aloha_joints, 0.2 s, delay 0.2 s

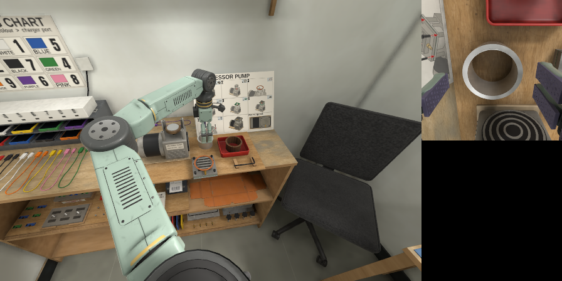R joints -31 100 89 81 80 93 42, 802 -104 80, 0 0 -100, -100 5 0, 96. Torso joints 619. Base. Head -11 42. Camera 238 -16 554, 72 -15 -67, -20 -98 0
[-0.542, 1.749, 1.547, 1.418, 1.396, 1.619, 0.735, 0.80, 0.619, 0.000, 0.000, 0.000, -0.198, 0.739]

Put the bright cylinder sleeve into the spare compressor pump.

[-0.549, 1.728, 1.566, 1.436, 1.413, 1.596, 0.728, 0.80, 0.619, 0.000, 0.000, 0.000, -0.197, 0.739]
